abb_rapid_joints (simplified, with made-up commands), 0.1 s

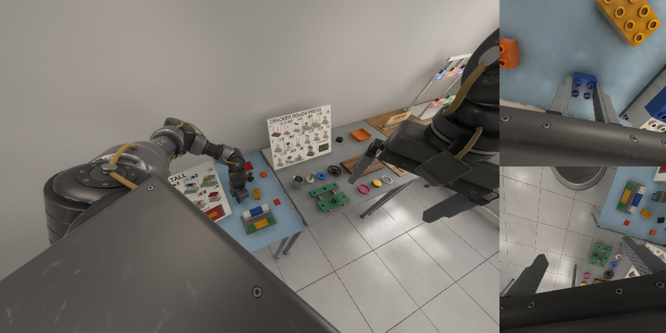R joints 156 2 -128 118 -29 44 -152, 383 -50 550, 0 0 -100, 0 100 0, 110. L joints 56 47 -100 89 -54 -22 -69, 419 363 20, 0 0 -100, -27 -96 0, 31. Torso joints 835. Base. Camera 110 48 806, 50 40 -77, 62 -78 0
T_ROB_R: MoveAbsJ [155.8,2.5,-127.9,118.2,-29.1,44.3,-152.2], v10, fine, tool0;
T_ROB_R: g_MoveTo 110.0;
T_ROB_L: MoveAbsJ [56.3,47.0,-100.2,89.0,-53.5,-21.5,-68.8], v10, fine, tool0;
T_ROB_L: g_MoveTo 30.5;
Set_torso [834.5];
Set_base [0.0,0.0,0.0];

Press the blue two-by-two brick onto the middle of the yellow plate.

T_ROB_R: MoveAbsJ [155.8,2.5,-127.9,118.3,-29.1,44.3,-152.1], v10, fine, tool0;
T_ROB_L: MoveAbsJ [57.3,47.6,-99.8,91.2,-55.1,-21.9,-67.2], v100, fine, tool0;
T_ROB_L: g_MoveTo 16.8;
Set_base [0.1,0.1,0.0];
